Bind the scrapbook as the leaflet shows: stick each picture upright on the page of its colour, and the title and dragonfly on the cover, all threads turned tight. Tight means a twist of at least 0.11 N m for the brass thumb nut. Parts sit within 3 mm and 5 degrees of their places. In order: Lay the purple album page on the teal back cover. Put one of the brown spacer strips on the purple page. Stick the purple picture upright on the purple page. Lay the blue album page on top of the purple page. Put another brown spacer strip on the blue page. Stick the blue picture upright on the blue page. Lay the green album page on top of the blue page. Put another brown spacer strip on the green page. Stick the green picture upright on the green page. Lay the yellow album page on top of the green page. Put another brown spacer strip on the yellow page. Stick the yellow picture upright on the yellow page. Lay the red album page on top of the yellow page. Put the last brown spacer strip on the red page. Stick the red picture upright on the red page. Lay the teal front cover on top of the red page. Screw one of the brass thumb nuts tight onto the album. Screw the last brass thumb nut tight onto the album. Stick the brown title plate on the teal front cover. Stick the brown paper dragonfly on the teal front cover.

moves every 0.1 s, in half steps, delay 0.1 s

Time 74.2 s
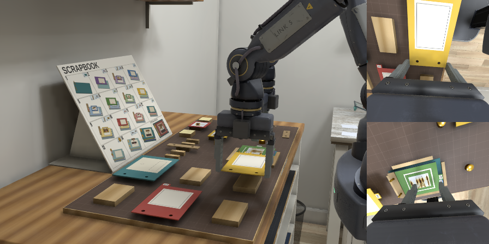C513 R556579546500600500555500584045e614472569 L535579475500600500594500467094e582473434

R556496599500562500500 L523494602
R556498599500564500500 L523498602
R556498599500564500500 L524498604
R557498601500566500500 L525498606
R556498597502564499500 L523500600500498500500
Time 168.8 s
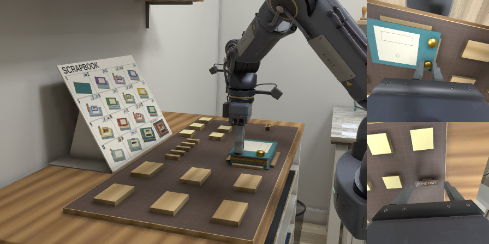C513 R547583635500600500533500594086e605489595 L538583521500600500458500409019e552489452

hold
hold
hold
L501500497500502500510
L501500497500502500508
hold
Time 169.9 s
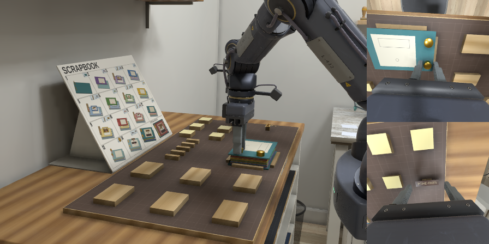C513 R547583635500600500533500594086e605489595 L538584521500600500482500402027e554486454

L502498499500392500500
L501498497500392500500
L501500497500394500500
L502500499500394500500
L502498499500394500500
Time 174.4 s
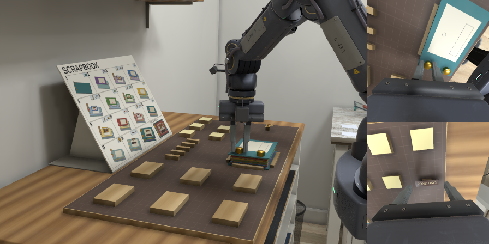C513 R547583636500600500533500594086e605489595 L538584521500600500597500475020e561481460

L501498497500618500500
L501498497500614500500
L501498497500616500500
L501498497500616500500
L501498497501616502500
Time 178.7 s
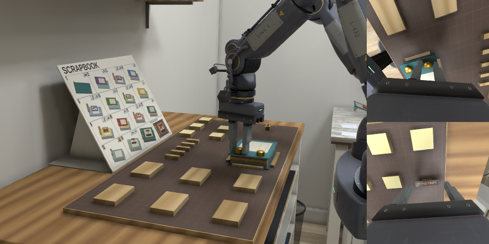C513 R547583636500600500533500594086e605489595 L538584521500600500414500550028e579474478

L501500497500392500500
L501498497500400500500
L501498497500438500500
L501498497500484500500
L501500497500544500500
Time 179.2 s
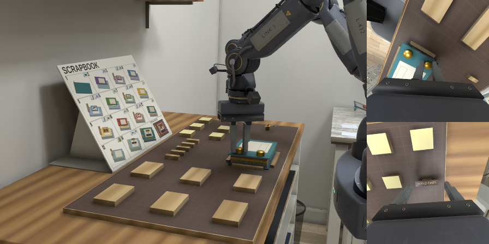C513 R547583636500600500533500594086e605489595 L538584521500600500401500487020e584474483

L501500497500588500500
L501500497500614500490
L501500497502616499500
L501500497502618499500
L501500497500616500500
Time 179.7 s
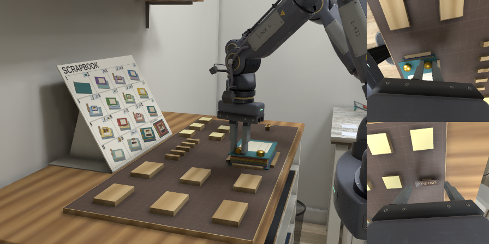C513 R547583636500600500533500594086e605489595 L538584521500600500423500564020e579474478

L501500497500614500500
L501500497500614500500
L501500497500614500500
L501500497500614500500
L501500497500614500500
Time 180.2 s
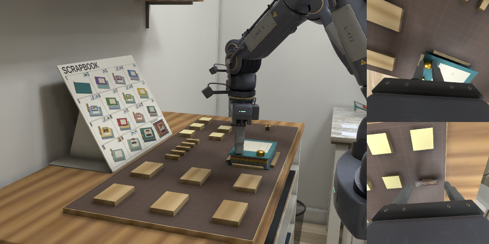C513 R547583636500600500533500594086e605489595 L538584521500600500527500596020e571476469

L501500497500616500500
L501500497500618500500
L501500497500614500500
L501500497500614500500
L501500497500614500500
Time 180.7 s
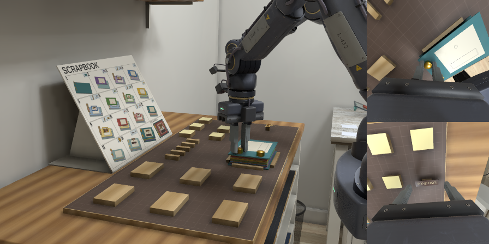C513 R547583636500600500533500594086e605489595 L538584521500600500597500526020e564479463

L501500497500616500500
L501500497500618500500
L501500497500618500500
L501500497500616500500
L501500497500616500500
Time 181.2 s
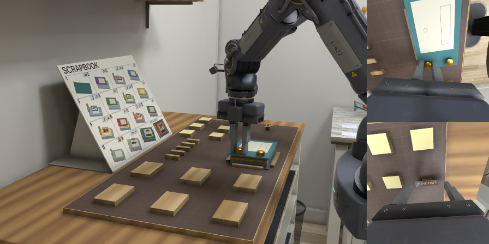C513 R547583636500600500533500594086e605489595 L538584521500600500571500429020e558482458

L501500497500614500500
L501500497500616500500
L501500497500616500500e471526478
L501500497500616500500
L501500497500608500500
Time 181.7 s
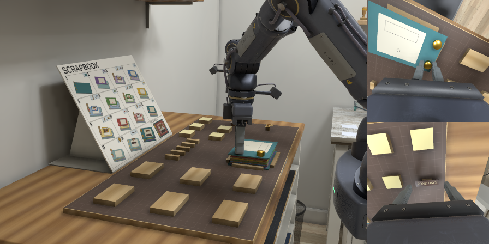C513 R547583635500600500533500594086e605489595 L538584521500600500475500403020e552488453

L501500497500570500500
hold
hold
hold
L501500497500502500510
L501500497500502500508
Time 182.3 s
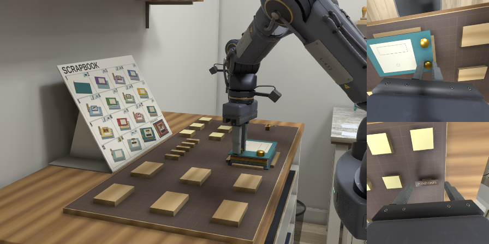C513 R547583635500600500533500594086e605489595 L538584521500600500447500415020e550490452

hold
L501500497500494500500
L502498499500458500500
L502498499500418500500
L502498499501396502500
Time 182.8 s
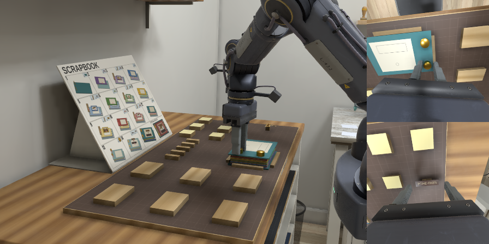C513 R547583635500600500533500594086e605489595 L538584521500600500464500407028e552488453

L502498499501392502500
L502498499500392500500
L502498499500390500500
L501498497500392500500
L501498497500392500500
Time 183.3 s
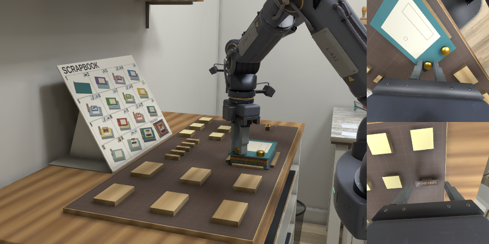C513 R547583635500600500533500594086e605489595 L538584521500600500556500417028e558483458

L501498497500394500500
L502498499501394502500
L502498499501390502500
L502498499500392500500
L501500497500392500500
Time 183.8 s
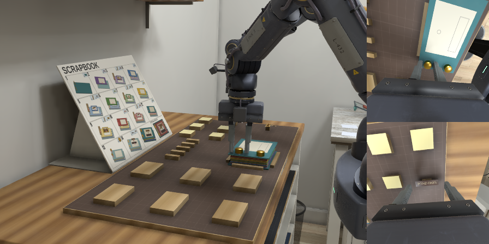C513 R547583635500600500533500594086e605489595 L538584521500600500600500500028e563479462

L501500497500392500500
L501498497502390499500
L502498499502390499500
L501500497500394500500
L502500499500392500500
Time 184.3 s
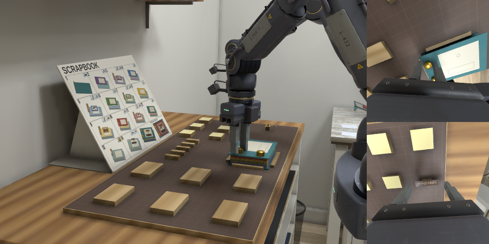C513 R547583635500600500533500594086e605489595 L538584521500600500556500583028e569476468

L502498499500394500500
L501498497500392500500
L501498497500392500500
L501500497500392500500
L502500499500392500500
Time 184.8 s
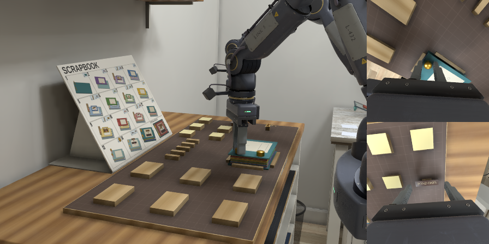C513 R547583635500600500533500594086e605489595 L538584521500600500464500593028e575475474

L501498497500394500500
L501498497501394502500
L501498497501392502485
L502500499500392500500e520500527
L501500497500400500500
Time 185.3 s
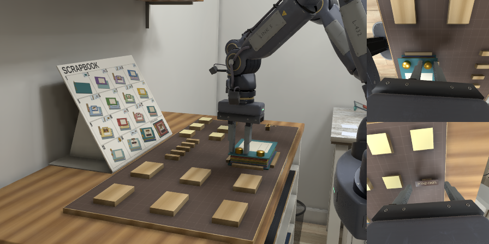C513 R547583636500600500533500594086e605489595 L538584521500600500403500523028e582474481

L501500497500438500500
L501500497500484500500
L501500497500544500500
L501500497500590500500
L501500497500612500490
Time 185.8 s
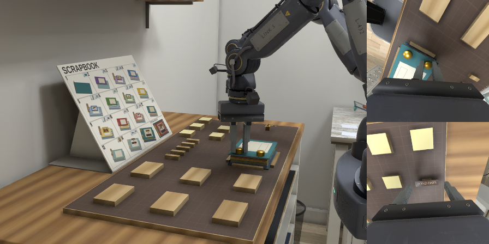C513 R547583636500600500533500594086e605489595 L538584521500600500400500506020e581474480

L501500497500618500500
L501500497500616500500
L501500497500618500500
L501500497500614500500
L501500497499616498500
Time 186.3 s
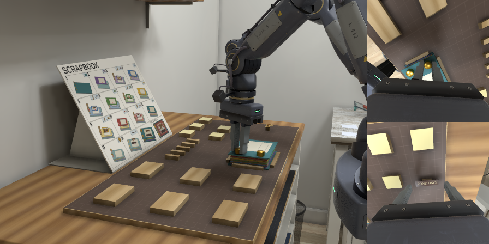C513 R547583636500600500533500594086e605489595 L538584521499600500456500590020e574475473

L501500497499616498500
L501500497500616500500
L501500497500614500500
L501500497500618500500
L501500497500616500500
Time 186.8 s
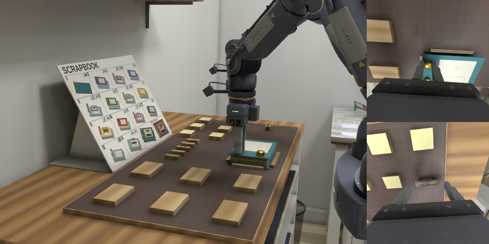C513 R547583636500600500533500594086e605489595 L538584521500600500554500584020e568477466

L501500497500618500500
L501500497500614500500
L501500497500616500500
L501500497500616500500
L501500497500616500500
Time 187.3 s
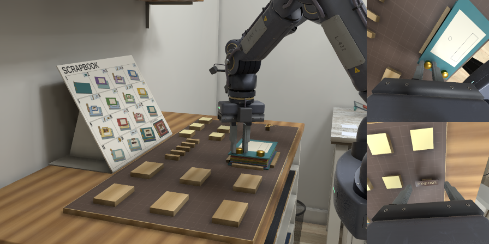C513 R547583635500600500533500594086e605489595 L538584521500600500600500496020e562480461

L501500497500618500500
L501500497500614500500
L501500497500616500500
L501500497500616500500
L501500497500618500500
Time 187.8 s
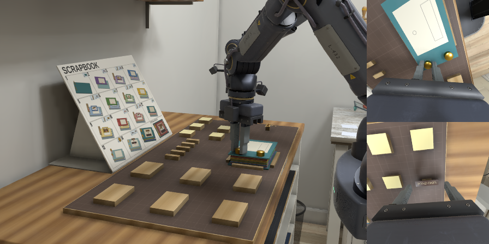C513 R547583636500600500533500594086e605489595 L538584521500600500547500412020e556485456

L501500497500616500500
L501500497500614500500
L501500497500608500500
L501500497500570500500
L501500497500528500500
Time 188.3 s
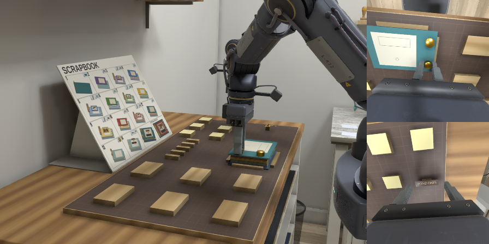C513 R547583635500600500533500594086e605489595 L538584521500600500451500413020e551489452

hold
hold
L501500497500500500510
L501500497500502500508
hold
L502498499500494500500
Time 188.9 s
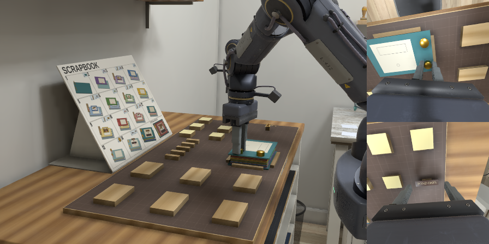C513 R547583635500600500533500594086e605489595 L538584521500600500446500416029e550490452

L502498499500456500500
L502498499500416500500
L502498499501396502500e515486514
L502498499500392500500
L501498497500392500500
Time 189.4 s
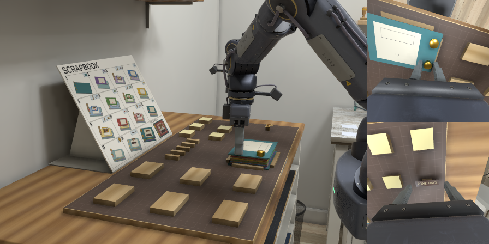C513 R547583635500600500533500594086e605489595 L538584521500600500502500400028e554486455

L501498497500392500500
L501498497500390500500
L502500499500392500500
L502500499500392500500
L501498497500392500500
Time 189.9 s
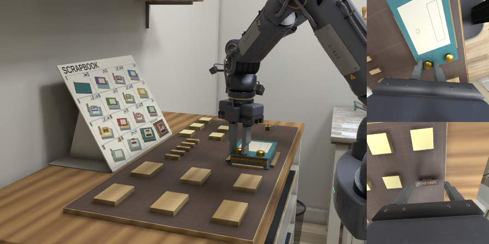C513 R547583635500600500533500594086e605489595 L538584521500600500583500445028e559482459

L501498497500392500500
L501498497500390500500
L502498499500392500500
L501498497500394500500
L501500497500392500500
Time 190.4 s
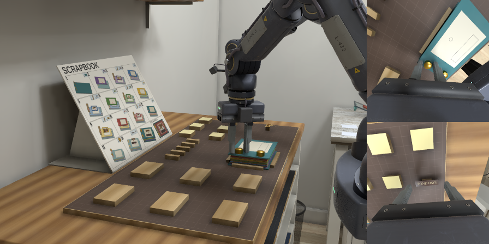C513 R547583635500600500533500594086e605489595 L538584521500600500593500538028e565478464

L501500497500392500500
L502500499500390500500
L502498499500392500500
L502498499500392500500
L501498497500390500500
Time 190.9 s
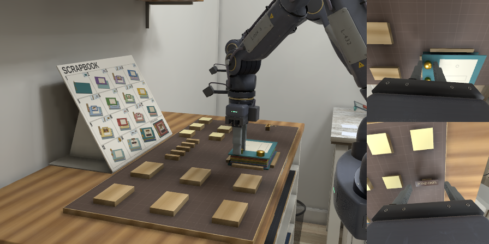C513 R547583635500600500533500594086e605489595 L538584521500600500522500598028e571476470

L501500497500392500500
L501500497500392500500
L501498497500392500500
L501498497501394502500
L502498499501392502500
